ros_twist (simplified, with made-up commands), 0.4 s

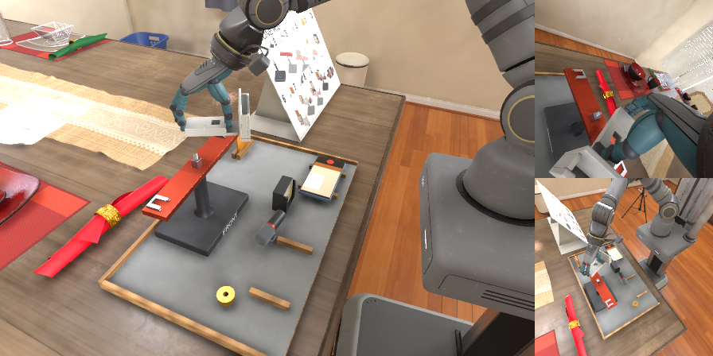R 576 80 215, -4 -2 -100, 93 37 -4, 64, tips 13 2 105, 17 78 105, 4 79 105. Base. Camera 319 531 515, 23 -73 -64, -95 -31 2

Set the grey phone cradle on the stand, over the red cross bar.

twist: {linear: {x: 0.039, y: 0.065, z: -0.016}, angular: {x: 0.00, y: -0.01, z: -0.79}}
gripper: {position: 0.049}
thumb: {thumb_x: 0.000, thumb_y: 0.000, thumb_z: 0.000}
index: {index_x: 0.000, index_y: 0.000, index_z: 0.000}
middle: {middle_x: 0.000, middle_y: 0.000, middle_z: 0.000}
cmd_vel: {linear: {x: 0.000, y: 0.000}, angular: {z: 0.000}}
